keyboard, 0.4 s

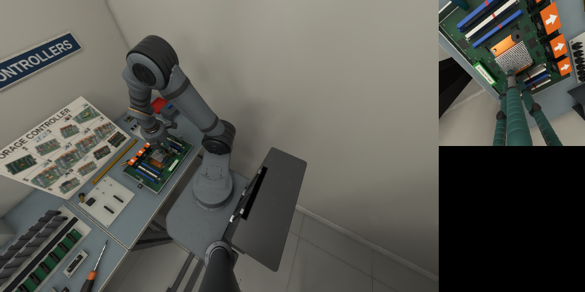R -281 685 376, 0 100 0, -95 0 31, 30. Base. Camera 753, 0 86 51, 100 0 0

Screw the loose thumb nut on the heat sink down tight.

> q12 x18
